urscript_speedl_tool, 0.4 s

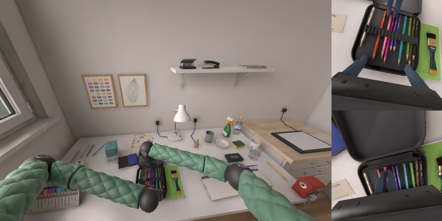R -118 734 567, -1 100 7, 99 1 11, 7. L -85 740 406, -6 83 56, 99 0 11, 104. Base. Camera 791, 0 43 90, 100 0 0

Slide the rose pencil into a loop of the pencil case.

speedl(in_tool([-0.002, 0.002, 0.000, 0.00, 0.00, 0.00]), a=5) # right
rq_move(205) # right
speedl(in_tool([0.000, 0.000, 0.000, 0.00, 0.00, 0.00]), a=5) # left
rq_move(15) # left
set_base([0.000, 0.000, 0.000])
